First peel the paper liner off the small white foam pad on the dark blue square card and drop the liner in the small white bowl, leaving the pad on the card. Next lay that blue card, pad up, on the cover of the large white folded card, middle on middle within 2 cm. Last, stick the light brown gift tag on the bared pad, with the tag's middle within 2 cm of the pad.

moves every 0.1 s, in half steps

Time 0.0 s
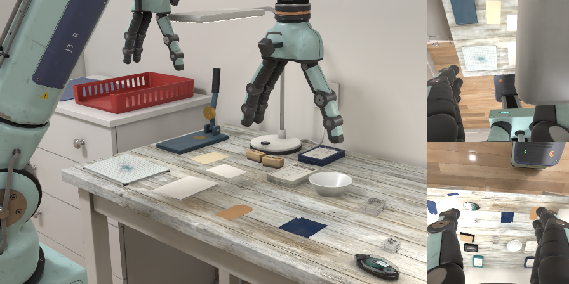C516 R534567504500600500430500571152t500408677i515590678m485590678e470483443 L463555623500600500570500429153t500592677i515409678m485409678e388495576

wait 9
L498500499
R501504503500496500500t500504500i500497500m500497500 L491500500
R502508508500494500500t500507500i500493500m500493500 L479500500
R502512513500492500500t500510500i500490500m500490500 L467500502
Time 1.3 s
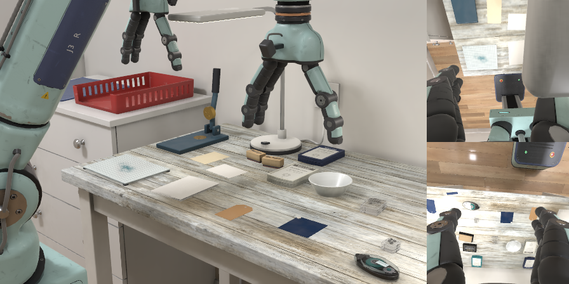C516 R534568504500600500428500570151t500412677i515586679m485586679e470483444 L461555623500600500570500429153t500592677i515409678m485409678e386493576

R503516515500488500500t500510500i500490500m500490500 L455500502
R505520516500486500500t500509499i500490499m500490499 L443498503
R505522519501488498500t500507499i500490499m500490499 L435498502
R506524522501488498500t500506500i500490500m500490500 L427498503
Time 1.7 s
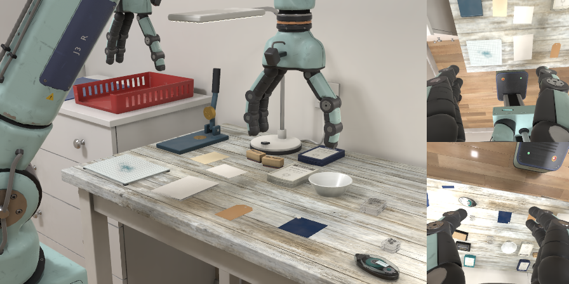C516 R535572508500600500422500563125t500425676i515572678m485572678e473485446 L450555623500600500570500429153t500592677i515409678m485409678e375488575

R507526525500488500500t500506500i500490500m500490500 L426500502
R506530526500488500500t500507500i500489500m500489500 L427500503
R508532527503488499500t500508500i500489500m500489500 L427500503
R508530527503488499500t500508500i500489500m500489500 L430498502
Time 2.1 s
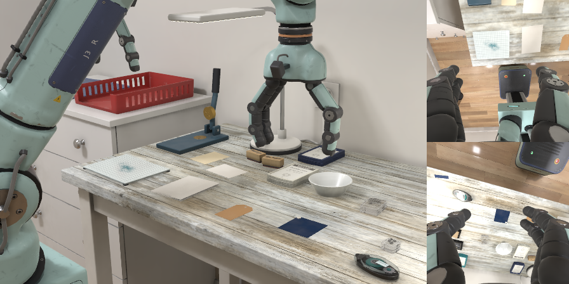C516 R536578514500600500417500556104t500433677i515559678m485559678e477488450 L434555624500600500570500429153t500592677i515409678m485409678e361482572

R506530526500488500500t500508500i500489500m500489500 L435498502
R508530527500488500500t500508500i500488497m500488497 L444500501
R508530527501488498500t500509500i500488492m500488492 L455500502
R508530527501488498500t500509500i500489488m500489488 L467500502
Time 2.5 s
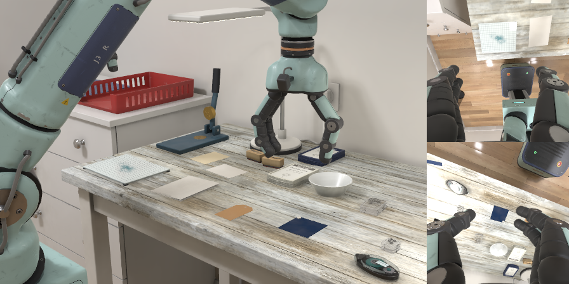C516 R538584519500600500412500548078t500443677i515544675m485544675e482491454 L422555625500600500570500429153t500592677i515409678m485409678e351479570

R508530527501488498500t500509500i500490486m500490486 L478500502
R508530527500488500500t500509495i500491490m500491490 L488500500
R506530526502488501500t500510490i500490495m500490495
R506532526502488501500t500511485i500490498m500490498
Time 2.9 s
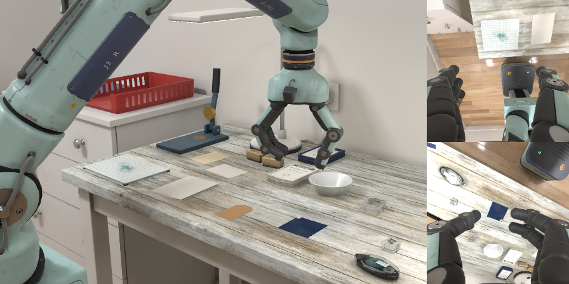C516 R539591525500600501408499540053t500456672i515531661m485531661e486495459 L419555625500600500570500429153t500592677i515409678m485409678e349479570

R508530527501488498500t500510487i500494499m500494499
R508530527501486498500t500510492i500496500m500496500
R508530527501488498500t500508497i500498500m500498500
R506530526500488500500t500506499
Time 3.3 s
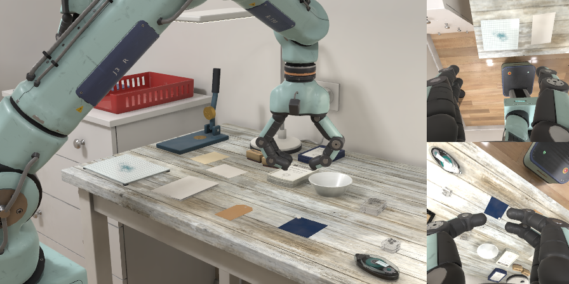C516 R541598531500600501405500531033t500469659i515525660m485525660e490499463 L419555625500600500570500429153t500592677i515409678m485409678e349479570

R508530527500488500500t500505500
R508530527503488499500t500504500
R506532526503488499500
R505532524501488498500
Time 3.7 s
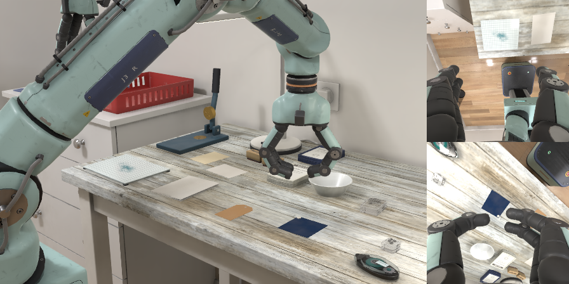C516 R543604536500600502403499523027t500474659i515524660m485524660e493504468 L419555625500600500570500429153t500592677i515409678m485409678e349479570

R505534524500488500500
R503534523500488500500
R505536519501488498500
R504536518501488498500
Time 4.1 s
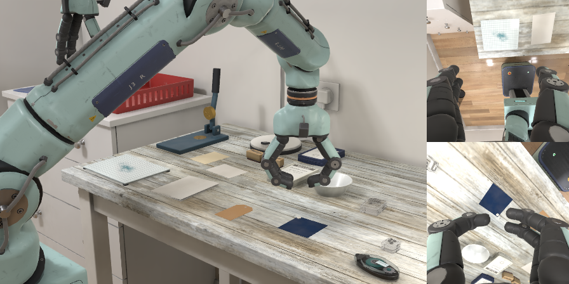C516 R544612541500600501401500514027t500474659i515524660m485524660e496509472 L419555625500600500570500429153t500592677i515409678m485409678e349479570

R503536515500488500500
R503538515502486501500
R502536513503488499500
R501534510501490498500
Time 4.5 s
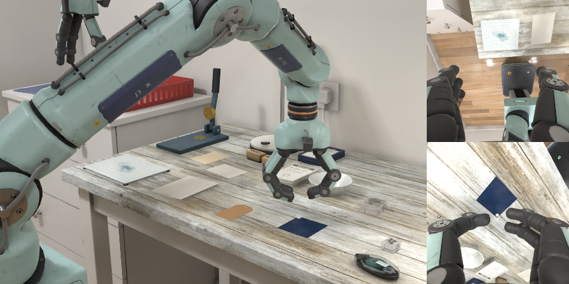C516 R544620544500600502400500504027t500474659i515524660m485524660e499514475 L419555625500600500570500429153t500592677i515409678m485409678e349479570

R500530509500492500500
R499526506500496500500
R500522504
R501516503
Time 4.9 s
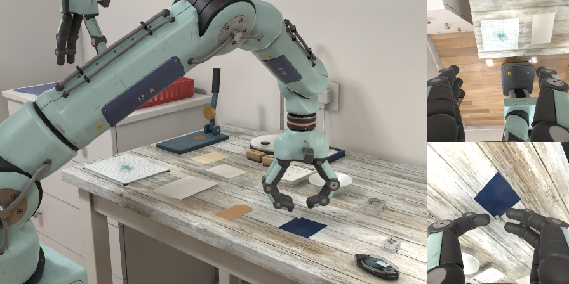C516 R544625546500600502400500501027t500474659i515524660m485524660e501517477 L419555625500600500570500429153t500592677i515409678m485409678e349479570

R501514503
R499508502
R499504502
hold
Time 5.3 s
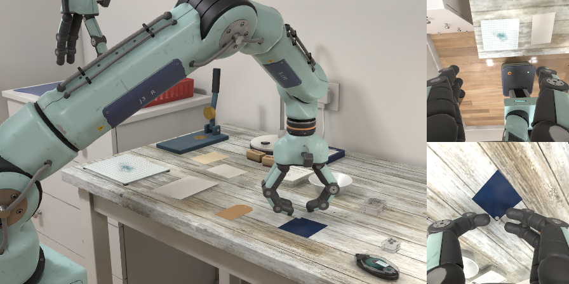C516 R544627547500600502400500501027t500474659i515524660m485524660e501518478 L419555625500600500570500429153t500592677i515409678m485409678e349479570

R500502500
hold
hold
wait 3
R502504501t500503500i500496500m500496500
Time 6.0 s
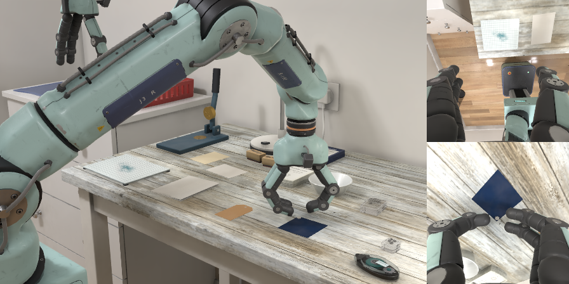C516 R544628546500600502400500501027t500474659i515524660m485524660e501518478 L419555625500600500570500429153t500592677i515409678m485409678e349479570

R501510503t500504500i500495500m500495500
R501516503500502500500t500504500i500495500m500495500
R501518503t500504500i500496500m500496500
R501516503t500503500
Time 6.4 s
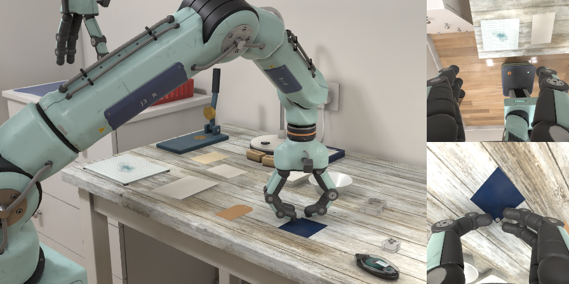C516 R544631547500600502400500502016t500479659i515518660m485518660e502520479 L419555625500600500570500429153t500592677i515409678m485409678e349479570

R501514503500502500500t500500499i500499499m500499499
R501510503t500504497i500495498m500495498
Rt500501500i500499500m500499500
R499502502t500503499i500498499m500498499
Rt500500501i500502501m500502501
Rt500500501
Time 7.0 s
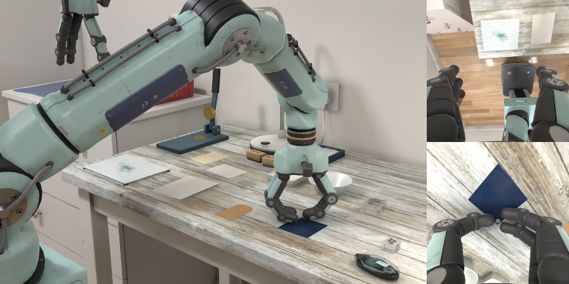C516 R545633548500600502400500503011t500482658i515515659m485516659e503521480 L419555625500600500570500429153t500592677i515409678m485409678e349479570

Ri500503502
Rt500499501
hold
hold
Ri500502501
hold
hold
hold
Ri500502502
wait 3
R500500500t500503500i500498500m500497500
Rt500505500i500495500m500495500
hold
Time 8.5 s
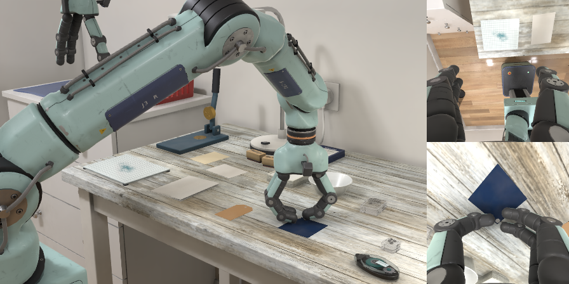C516 R544633548500600502400500503008t500484659i515515660m485515660e503521480 L419555625500600500570500429153t500592677i515409678m485409678e349479570

Rt500504500i500495500m500495500
Rt500504500i500495500m500495500
Ri500495500m500495500
Rt500499499i500501500m500499499
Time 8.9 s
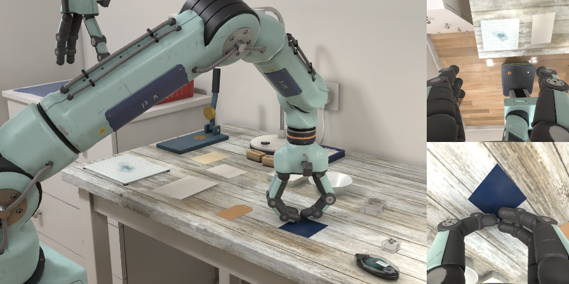C516 R545632548500600502400500503000t500487659i515509660m485511661e502521480 L419555625500600500570500429153t500592677i515409678m485409678e349479570

R500500500t500500499i500501500
hold
Rt500502500i500499500m500498500
hold
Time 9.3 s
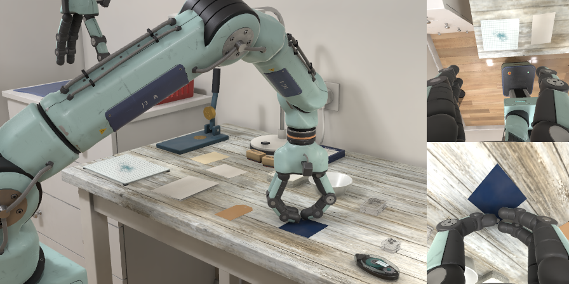C516 R545632548500600502400500503001t500487659i515510660m485511660e502521480 L419555625500600500570500429153t500592677i515409678m485409678e349479570

R500500500504500500500
R499500497509500500500t500501499m500498499
R500500496512500500500
R501498498512500500500
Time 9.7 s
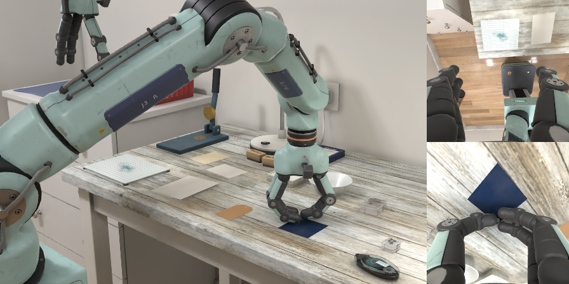C516 R545632547500600507400500503000t500487659i515509660m485511661e503520476 L419555625500600500570500429153t500592677i515409678m485409678e349479570

R500498500512500500500
R501498498512500500500
R501498498500500500500
R500498500490500501500
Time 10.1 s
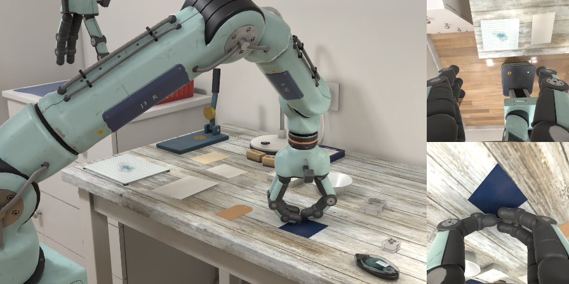C516 R545632547500599513400500503000t500488658i515509660m485509660e504519473 L419555624500600500570500429153t500592677i515409678m485409678e349479570

R497498505484500500500t500498500i500503500m500502500
R499498502482500499500t500494500i500507500m500507500
R499498502488500500500t500492500i500510500m500510500
Rt500493500
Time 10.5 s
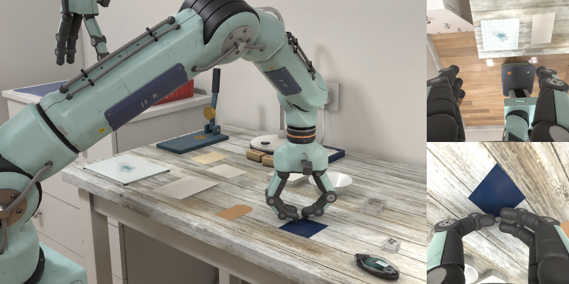C516 R544632548500600502400500502009t500483658i515515660m485515660e502521480 L419555625500600500570500429153t500592677i515409678m485409678e349479570

hold
R500498500
Rm500501500
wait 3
R501490498t500497500i500504500m500504500
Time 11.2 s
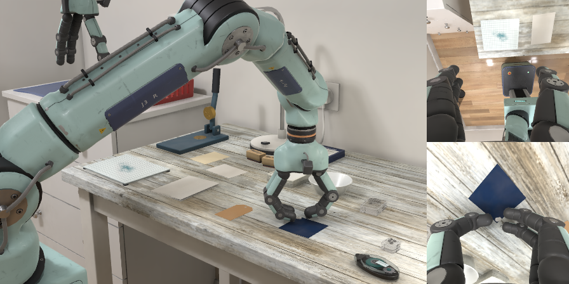C516 R545632548500600502400500503018t500479658i515519660m485520660e502521480 L419555625500600500570500429153t500592677i515409678m485409678e349479570

R501480494t500493500i500507500m500507500
R501464489t500490501i500510500m500510500
R502456485t500489501i500511500m500511500
R504450484t500489504i500511504m500511504
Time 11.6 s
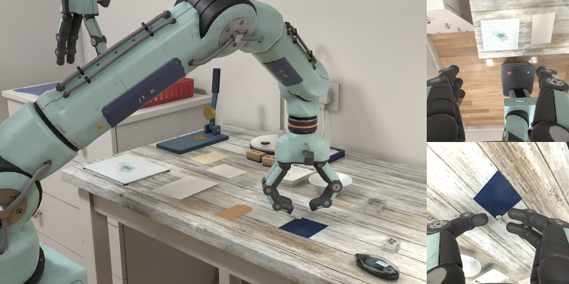C516 R545625546500600502400500503038t500469659i515529660m485529660e501517477 L419555625500600500570500429153t500592677i515409678m485409678e349479570

R504452484t500489509i500511509m500511509
R502462488t500490511i500511512m500510512
R500474491t500494509i500507509m500507509
R502486497t500496505
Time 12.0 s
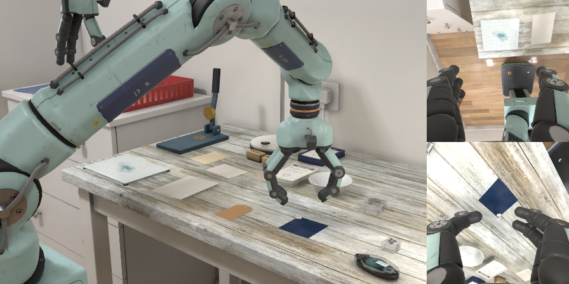C516 R545617543500600502400500503064t500456670i515543672m485543672e499513474 L419555625500600500570500429153t500592677i515409678m485409678e349479570

Rt500496503
Rt500499500
Rt500502499
Rt500504498
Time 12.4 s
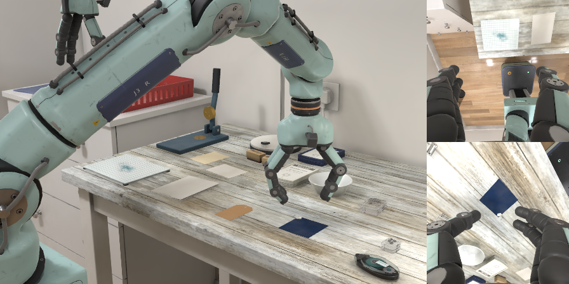C516 R546616543500600502400500503067t500454673i515544673m485544673e499513474 L419555625500600500570500429153t500592677i515409678m485409678e349479570

Rt500496502i500507503m500506503
Rt500479508i500521507m500521507
Rt500465507i500533506m500533506
Rt500464502i500532502m500532502
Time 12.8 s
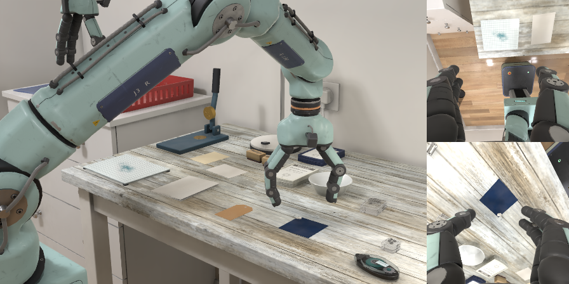C516 R546616543500600502400500503107t500434679i515564680m485565680e499513474 L419555625500600500570500429153t500592677i515409678m485409678e349479570

Rt500474498i500526498m500526498
Rt500487497
Rt500494498
Rt500498499
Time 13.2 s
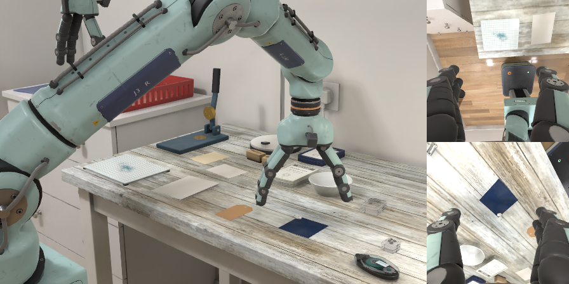C516 R546616543500600502400500503152t500409677i515590678m485590678e499513474 L419555625500600500570500429153t500592677i515409678m485409678e349479570

R499500497500504500500t500501500i500498500m500498500
R499500497500520500500t500505500i500495500m500495500
R501500498500538500500t500508500i500492500m500492500
R501500498500556500500t500510500i500491500m500491500
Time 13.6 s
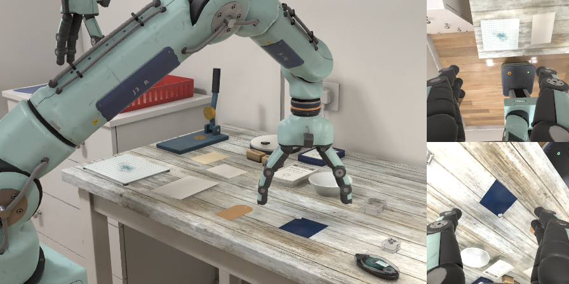C516 R546616542500600502401500517148t500413677i515585679m485585679e498512474 L419555625500600500570500429153t500592677i515409678m485409678e349479570

R500500496500570500500t500510499i500490499m500490499
R501500494500574500500t500509499i500490499m500490499
R500500496501574503500t500507500i500490500m500490500
R500500496501574503500t500506500i500490500m500490500
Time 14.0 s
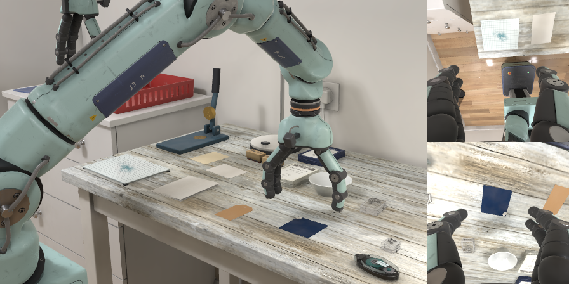C516 R546616541500600502423499564123t500425677i515571678m485572678e496510476 L419555625500600500570500429153t500592677i515409678m485409678e349479570

R501500494500576500500t500506500i500489500m500489500
R501500494500576500500t500507500i500489500m500489500e493494505
R502502492499576502500t500508500i500489500m500489500
R502504492499574502500t500508500i500489500m500489500
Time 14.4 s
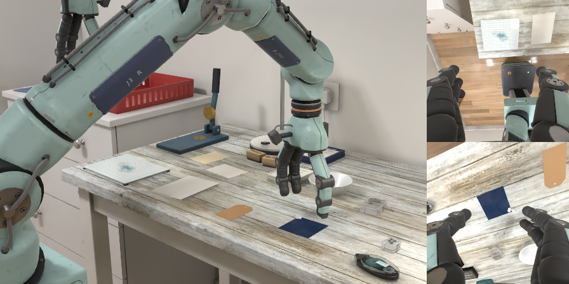C516 R546617540501600502469499595102t500434677i515558678m485558678e494509477 L419555625500600500570500429153t500592677i515409678m485409678e349479570

R501504494500574500500t500508500i500488500m500488500
R501504494500574500500t500508500i500488500m500488500
R501506494500574500500t500509500i500489500m500489500
R501508494499576502500t500509500i500495500m500495500
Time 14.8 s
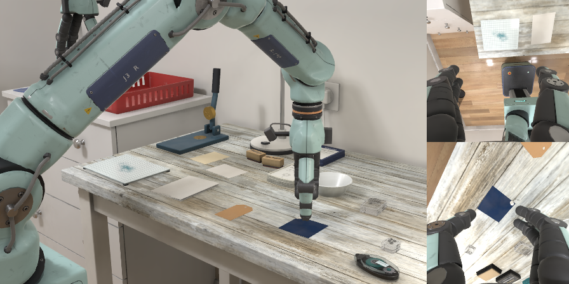C516 R547618539501600501523499597077t500444677i515544678m485544678e492508480 L419555625500600500570500429153t500592677i515409678m485409678e349479570

R500508496499574502500t500509500i500496500m500496500
R502510497500564500500t500510500
R501510498500550500500t500501500i500499500
R499510497500528500500t500500499i500498500m500497500
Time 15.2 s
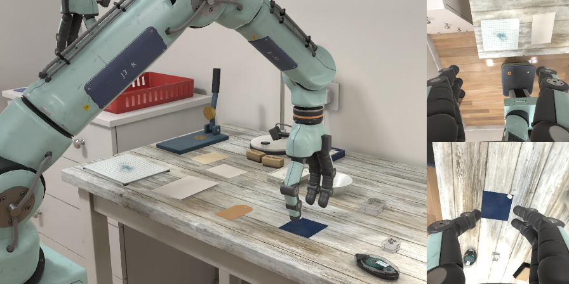C516 R547620538501600500565499576064t500454677i515541678m485541678e491508483 L419555625500600500570500429153t500592677i515409678m485409678e349479570

R500510500t500502500i500499500m500499500
R500512500t500505500
R500510500t500505500
R500508500t500501500i500499500m500499500
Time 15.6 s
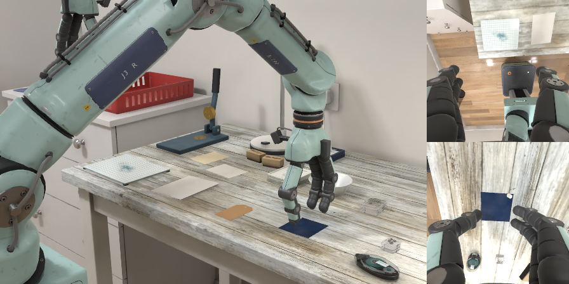C516 R547622538501600500568500573060t500457677i515540678m485540678e491508483 L419555625500600500570500429153t500592677i515409678m485409678e349479570

R500508500t500502500i500499500m500501500
R500508500i500501500
R500508500i500501500
R500506500
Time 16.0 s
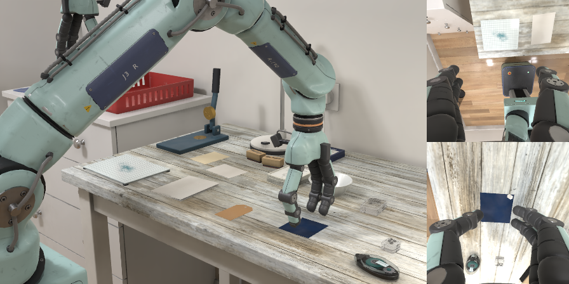C516 R547624538501600500568499573059t500458677i515540678m485540678e492509484 L419555625500600500570500429153t500592677i515409678m485409678e349479570

R500506500
R500506500
hold
R500502500
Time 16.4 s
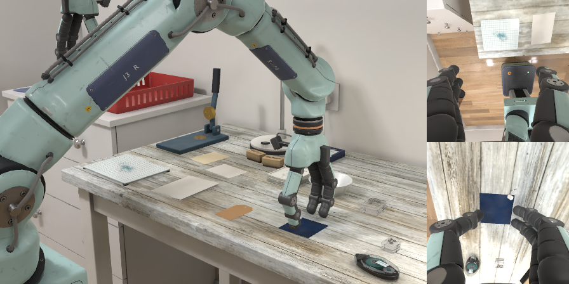C516 R547625538501600500568499573059t500458677i515540678m485540678e492510484 L419555625500600500570500429153t500592677i515409678m485409678e349479570

hold
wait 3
R498504499i500499500m500499500
R498508499
R498512499
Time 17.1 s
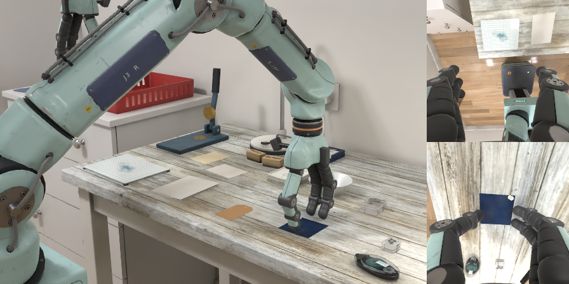C516 R547626538501600500568499573059t500458677i515540678m485540678e492510484 L419555625500600500570500429153t500592677i515409678m485409678e349479570

R498510499
R498508499502500501500
hold
R501504498
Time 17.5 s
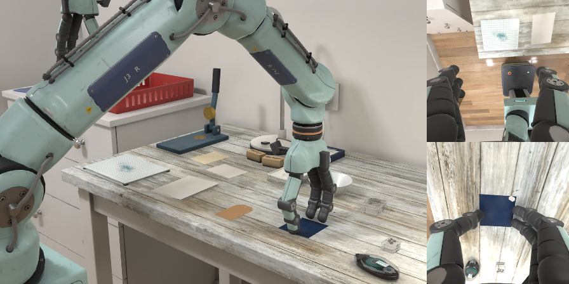C516 R546628538500600501568499573058t500458677i515540678m485540678e493511484 L419555625500600500570500429153t500592677i515409678m485409678e349479570

hold
Rt500503500i500496500m500496500
Rt500505500i500495500m500495500
Ri500495500m500495500
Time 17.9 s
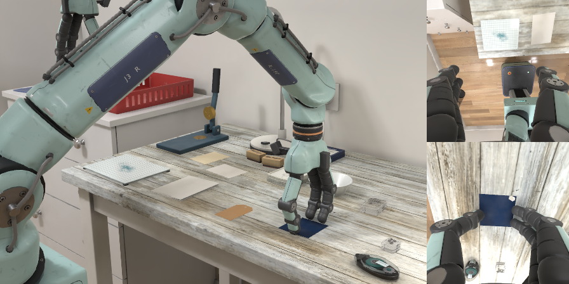C516 R546628538500600501568499573054t500460677i515537678m485537678e493511484 L419555625500600500570500429153t500592677i515409678m485409678e349479570

Rt500505500i500495500m500495500
Rt500501500i500499500m500495500
Rm500499500
hold
hold
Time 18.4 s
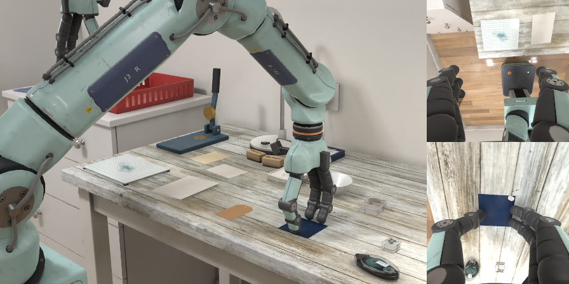C516 R546628538500600501568499573051t500461677i515535678m485535678e493511484 L419555625500600500570500429153t500592677i515409678m485409678e349479570

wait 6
R501498503
R501494503499500502500
R503486504
R504480505
